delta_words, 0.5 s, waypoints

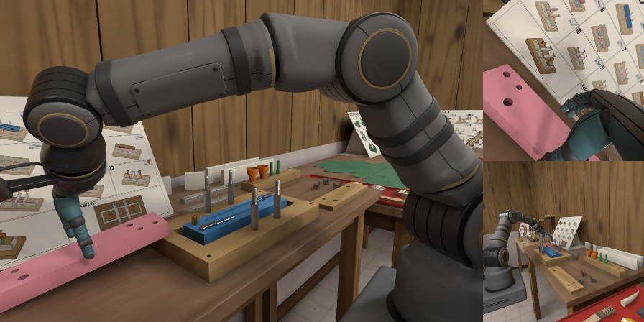R -234 183 377, 9 99 11, -64 -2 77, 72, tips 13 -3 105, 20 81 105, 6 82 106. Base. Camera 238, 0 18 98, 100 1 0

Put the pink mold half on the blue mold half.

R right 2 down 18 away 2 tipaway 0t500500500i500499500m500500500 B500500500
